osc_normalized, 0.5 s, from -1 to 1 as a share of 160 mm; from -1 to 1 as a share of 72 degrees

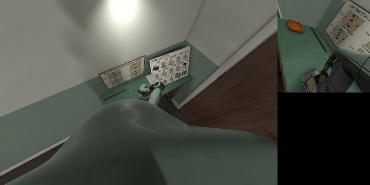R 504 -155 73, 3 1 -100, 62 78 3, 8, tips 23 38 128, 24 75 130, 8 54 76, -13 51 67. Camera 91 -14 965, 44 -10 -89, -22 -98 0

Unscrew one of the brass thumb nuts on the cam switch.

[0.005, 0.002, 0.005, 0.003, 0.000, 0.286, 1.00, 0.000, 0.000, 0.000, 0.000, 0.000, 0.000, 0.000, 0.000, 0.000, 0.000, 0.000, 0.000]
